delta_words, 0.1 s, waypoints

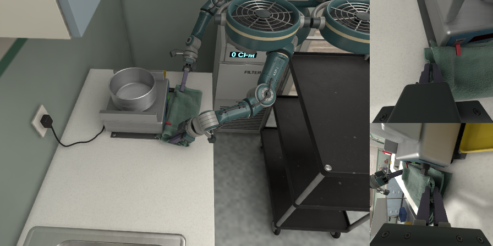R -15 854 867, -23 50 -84, -11 84 53, 6. L -48 861 594, -54 81 23, 22 -13 97, 6. Camera 1796, 0 79 62, 100 0 0

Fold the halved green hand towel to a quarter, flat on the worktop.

R right 0 tipaway 0 open 1 L right 2 down 4 tipaway 0 close 2
